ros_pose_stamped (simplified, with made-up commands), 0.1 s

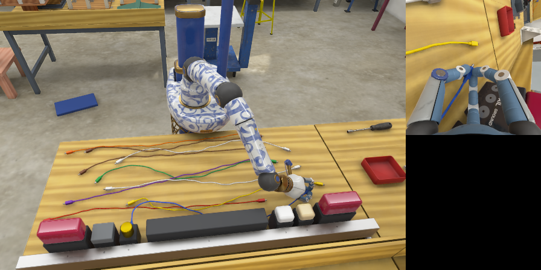R 591 397 47, -14 81 -57, 75 46 47, 7, tips 0 -15 146, 5 3 142, -12 6 146. Base. Camera 1131 -116 962, -69 10 -72, 13 99 2
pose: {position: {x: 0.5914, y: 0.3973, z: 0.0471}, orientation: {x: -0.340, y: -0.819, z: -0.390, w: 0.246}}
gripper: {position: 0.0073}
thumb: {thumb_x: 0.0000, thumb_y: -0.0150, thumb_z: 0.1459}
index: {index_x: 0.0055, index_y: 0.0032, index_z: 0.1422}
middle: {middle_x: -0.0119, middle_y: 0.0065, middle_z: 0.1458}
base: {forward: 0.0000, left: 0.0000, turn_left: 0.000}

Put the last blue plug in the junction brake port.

pose: {position: {x: 0.5897, y: 0.3932, z: 0.0513}, orientation: {x: -0.342, y: -0.819, z: -0.390, w: 0.246}}
gripper: {position: 0.0000}
thumb: {thumb_x: 0.0000, thumb_y: -0.0081, thumb_z: 0.1426}
index: {index_x: 0.0052, index_y: 0.0031, index_z: 0.1420}
middle: {middle_x: -0.0069, middle_y: 0.0001, middle_z: 0.1428}
